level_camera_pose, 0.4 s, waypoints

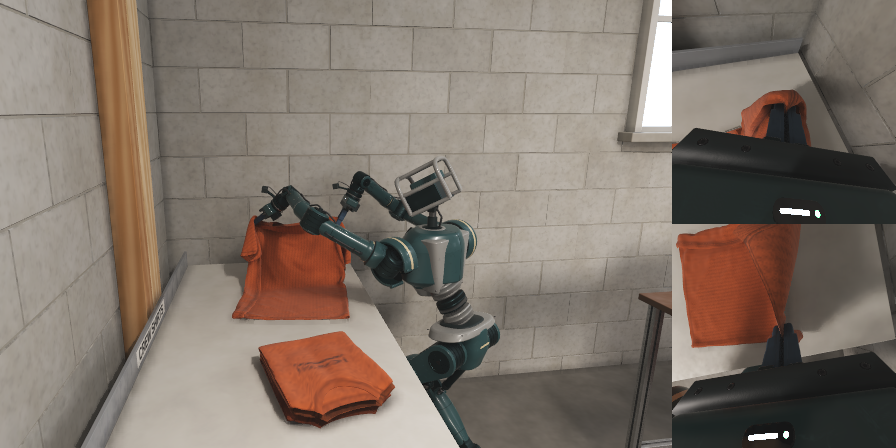R 10 465 1980, -48 88 -8, -13 1 99, 3. L -338 462 1984, -74 61 28, 35 -1 94, 3. Base. Camera 1527, 0 23 97, 100 0 0
R503616745452588492487501599003 L415615746426561528535499594003 B500500500

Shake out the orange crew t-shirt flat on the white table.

R503619745452588492487501599000 L415618746426561528535499594000
